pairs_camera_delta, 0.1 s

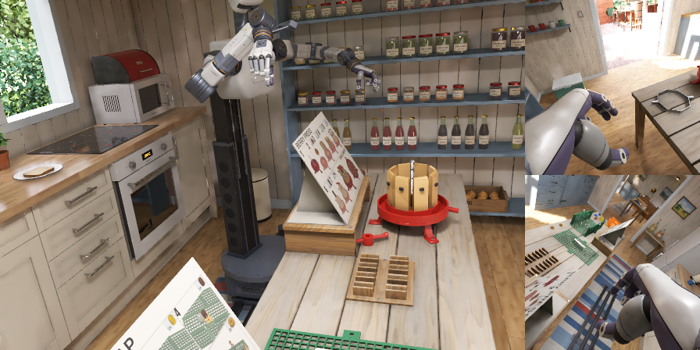R 23 -301 1469, 13 97 21, -18 23 -96, 30, tips 15 15 124, 15 78 126, 7 44 74, -10 40 66, -21 39 59. L 507 -411 2193, 0 99 -17, -90 7 43, 53, tips 15 -13 124, 24 -81 126, 7 -81 125, -10 -40 66, -21 -39 60. Base. Camera 744, -11 -94 -34

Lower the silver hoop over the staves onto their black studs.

R: position x=+2 y=+20 z=+7 grip=-1 thumb thumb_x=+0 thumb_y=+0 thumb_z=+0 index index_x=+0 index_y=+0 index_z=+0 middle middle_x=+0 middle_y=+0 middle_z=+0 ring ring_x=+0 ring_y=+0 ring_z=+0 little little_x=+0 little_y=+0 little_z=+0 | L: position x=+2 y=+21 z=+7 grip=+1 thumb thumb_x=-1 thumb_y=+0 thumb_z=+0 index index_x=+0 index_y=+0 index_z=+0 middle middle_x=+0 middle_y=+0 middle_z=+0 ring ring_x=+0 ring_y=+0 ring_z=-1 little little_x=+0 little_y=+0 little_z=+0 | base forward=+0 left=+0 turn_left=+0.0
